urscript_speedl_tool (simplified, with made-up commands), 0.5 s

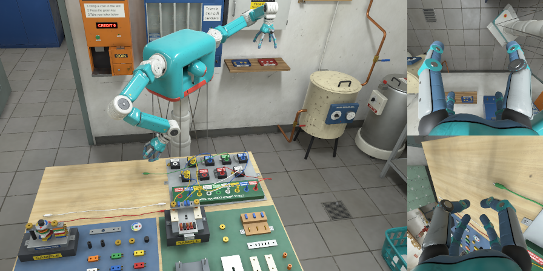R -247 1126 1288, -62 77 -17, 70 45 -55, 30, tips 0 -21 123, 22 0 123, 0 22 123, -22 0 123. L 414 734 1945, 0 100 0, -59 0 -81, 126, tips 0 73 123, 73 0 123, 0 -73 123, -73 0 123. Base. Camera 1267, 3 60 80, 100 -4 0

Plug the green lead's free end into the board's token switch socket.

right: speedl(in_tool([-0.005, -0.004, 0.050, 0.00, -0.01, -0.01]), a=5)
right: rq_move(195)
right: set_thumb([0.000, 0.000, 0.000])
right: set_index([0.000, 0.000, 0.000])
right: set_middle([0.000, 0.000, 0.000])
right: set_ring([0.000, 0.000, 0.000])
left: speedl(in_tool([0.000, 0.000, 0.000, 0.00, 0.00, 0.00]), a=5)
left: rq_move(0)
left: set_thumb([0.000, 0.000, 0.000])
left: set_index([0.000, 0.000, 0.000])
left: set_middle([0.000, 0.000, 0.000])
left: set_ring([0.000, 0.000, 0.000])
set_base([0.000, 0.000, 0.000])
